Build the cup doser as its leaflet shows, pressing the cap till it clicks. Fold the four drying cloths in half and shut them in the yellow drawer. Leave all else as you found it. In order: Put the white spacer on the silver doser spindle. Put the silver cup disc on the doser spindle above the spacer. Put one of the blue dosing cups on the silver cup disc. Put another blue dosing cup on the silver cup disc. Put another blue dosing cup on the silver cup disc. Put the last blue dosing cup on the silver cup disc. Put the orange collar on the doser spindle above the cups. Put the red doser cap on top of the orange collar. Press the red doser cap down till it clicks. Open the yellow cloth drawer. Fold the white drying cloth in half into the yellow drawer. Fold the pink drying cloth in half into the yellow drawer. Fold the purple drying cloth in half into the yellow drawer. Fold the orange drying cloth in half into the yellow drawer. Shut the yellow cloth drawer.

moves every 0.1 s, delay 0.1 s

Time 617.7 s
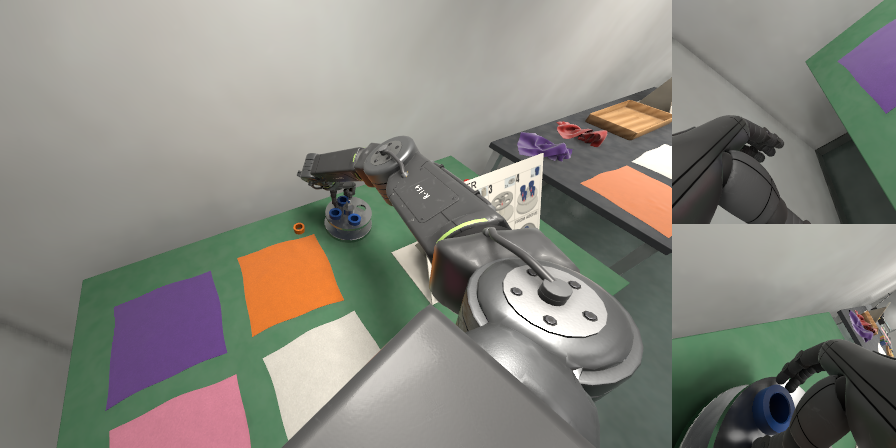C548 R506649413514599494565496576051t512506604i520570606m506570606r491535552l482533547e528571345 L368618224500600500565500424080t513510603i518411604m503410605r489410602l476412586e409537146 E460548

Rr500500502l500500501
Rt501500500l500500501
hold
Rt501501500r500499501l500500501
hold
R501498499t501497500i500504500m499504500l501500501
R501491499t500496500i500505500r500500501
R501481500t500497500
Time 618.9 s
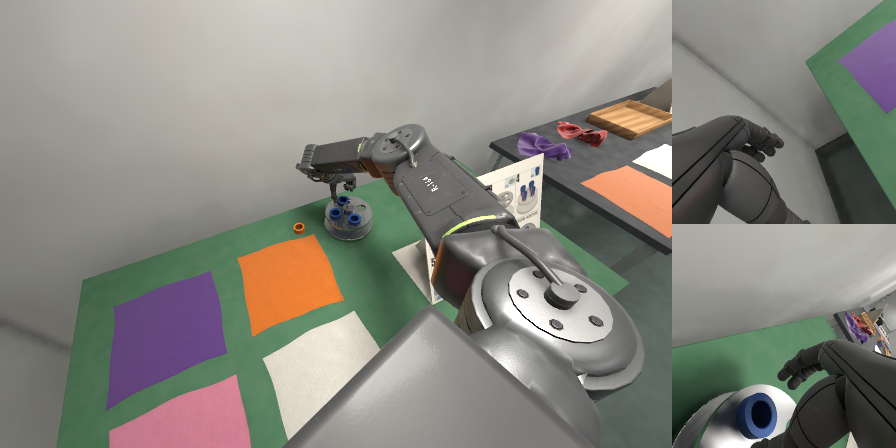C548 R505641413514599494565496576059t513503604i520575606m505575605r492534556l482533550e531565347 L368618223500600500565500424080t513510603i518411604m503410605r489410602l476412586e409537146 E460548

R486483484498488500500
R477489476497484500500
R470493469497482500500
R467495466497481500500
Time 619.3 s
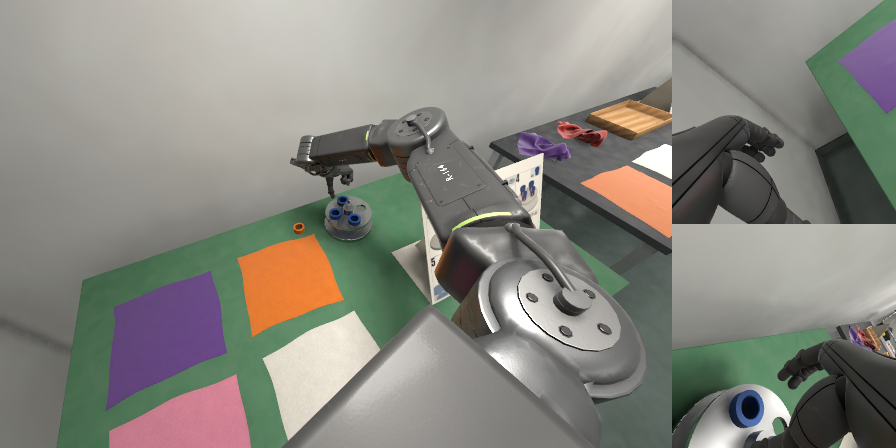C548 R501634409514599494555497583059t513503604i520575606m505575605r492534556l482533550e536559348 L368618223500600500565500424080t513510603i518411604m503410605r489410602l476412586e409537146 E460548

R469497467497481500500
R474499470497481500500
R480500472498481499500
R484500473499481499500e503492501
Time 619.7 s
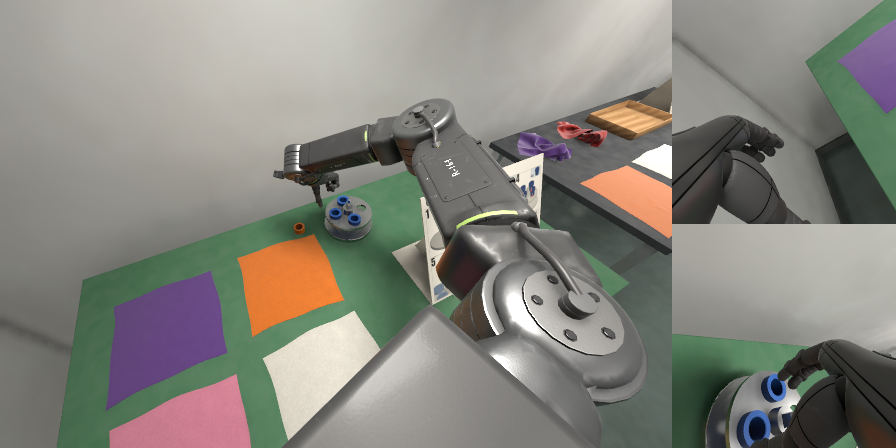C548 R491633399516599495536499593059t513503604i520575606m505575605r492534556l482533550e538556348 L368618224500600500565500424080t513510603i518411604m503410605r489410602l476412586e409537146 E460548

R487500472500481499500
R489501470499481500500
R493501469499481500500
R496502469499481499500
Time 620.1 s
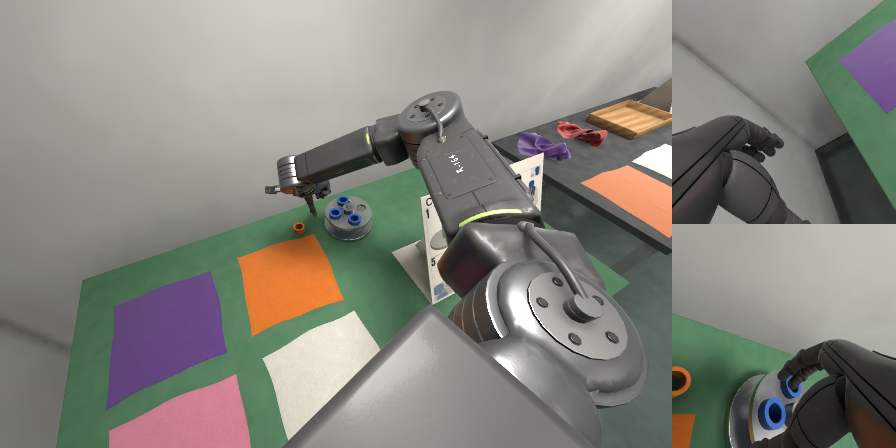C548 R486633391518598498517499599059t513503604i520575606m505575605r492534556l482533550e540553348 L368618224500600500565500424080t513510603i518411604m503410605r489410602l476412586e409537146 E460548

R499502469499481499500
R501502470500481499500
R503503471500482499500
R505504473499483499500
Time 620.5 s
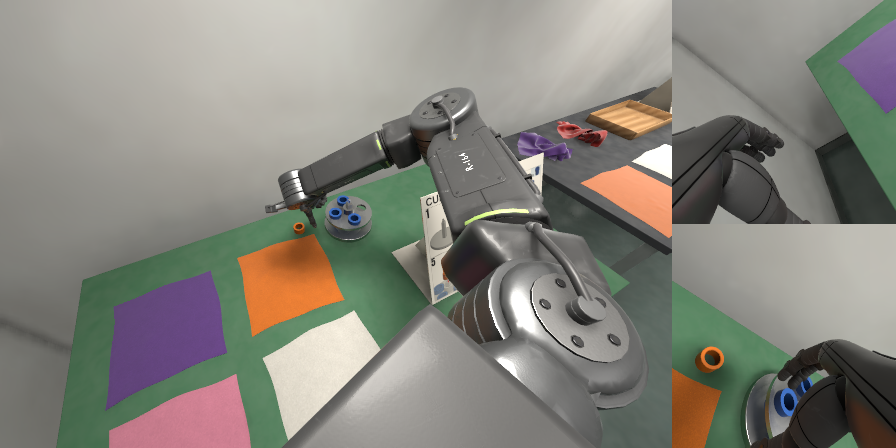C548 R485634380520598502492499600059t513503604i520575606m505575605r492534556l482533550e544552348 L368618224500600500565500424080t513510603i518411604m503410605r489410602l476412586e409537146 E460548

R505504478499487500500
R505503484499490500500
R504502490
hold
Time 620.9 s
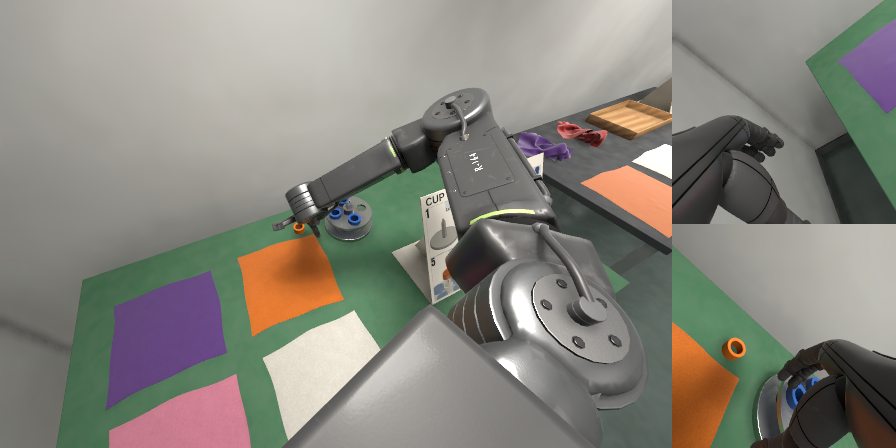C548 R486635372520598505476500597059t513503604i520575606m505575605r492534556l482533550e549552348 L368618224500600500565500424080t513510603i518411604m503410605r489410602l476412586e409537146 E460548

R502500498500499500500
hold
hold
hold
B497501499
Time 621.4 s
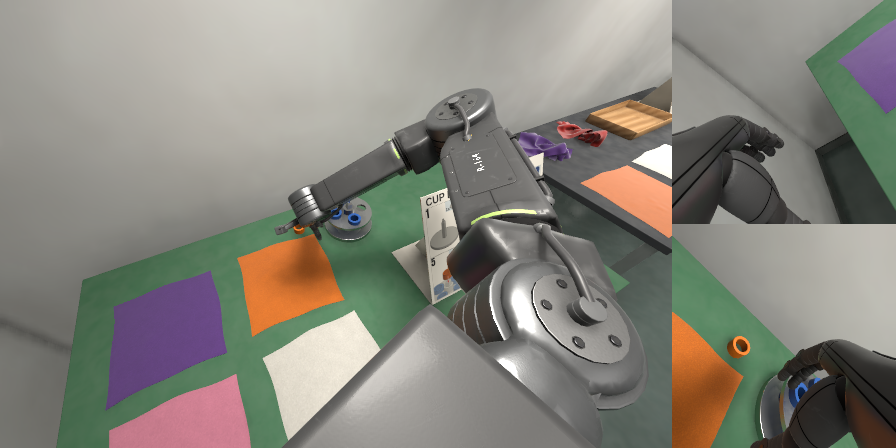C548 R487635371520598506473500596059t513503604i520575606m505575605r492534556l482533550e550553347 L368618224500600500565500424080t513510603i518411604m503410605r489410602l476412586e409537146 E460548

B489502495
B477505489
B466508483
B456511478
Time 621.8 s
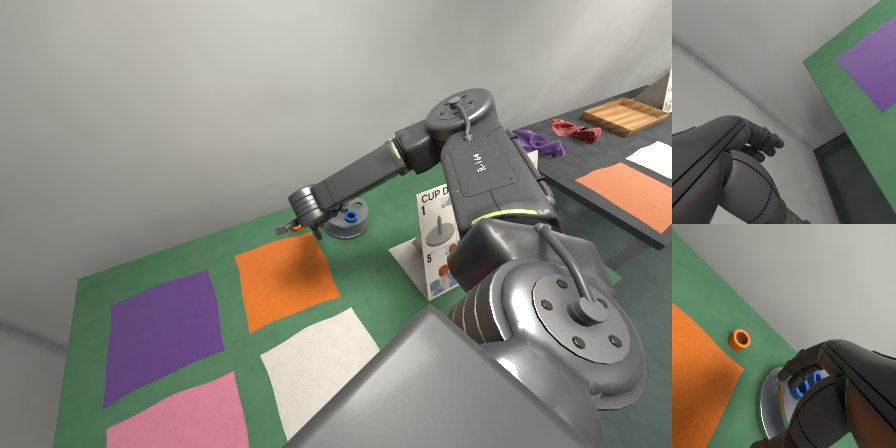C548 R487636370520598505473500596059t513503604i520575606m505575605r492534556l482533550e553552344 L368618223501600500565499424080t513510603i518411604m503410605r489410602l476412586e411536143 E460548

B447513475
B441514472
B438515470
B437515469
